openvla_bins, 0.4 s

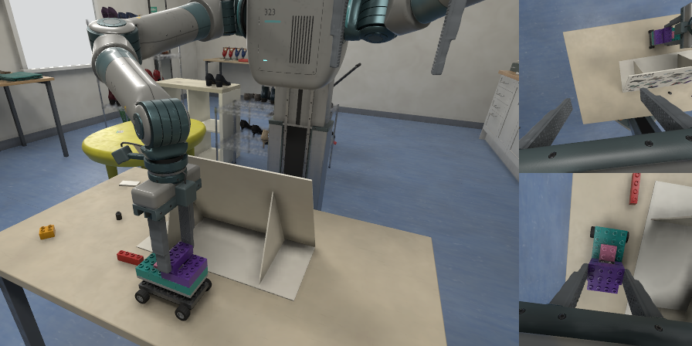R -160 155 586, -3 91 42, 39 -38 84, 63. L 180 -161 439, -3 91 42, -92 -19 34, 128. Base. Camera 1249, 3 -91 -42

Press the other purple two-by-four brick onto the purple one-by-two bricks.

128 130 129 128 128 128 91 128 128 128 128 128 128 255 128 128 128
